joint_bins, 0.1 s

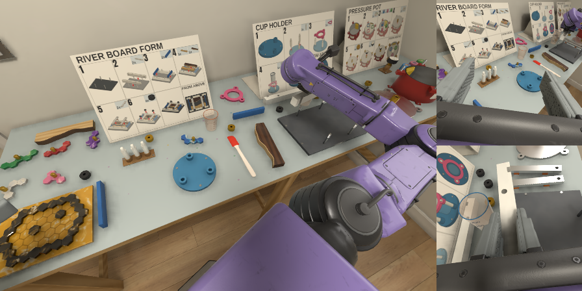R joints 107 108 80 111 -16 130 43, 320 -713 152, -12 -81 -57, -99 15 0, 23. L joints 137 95 62 138 -32 -38 153, 411 141 295, 41 -89 -20, -91 -42 -2, 94. Torso joints 687. Base. Head -40 52. Camera 108 -49 546, 48 -40 -78, -64 -77 0

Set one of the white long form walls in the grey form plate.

128 126 123 124 129 126 136 1 128 128 128 128 128 128 128 255 128 128 128 128 128 128
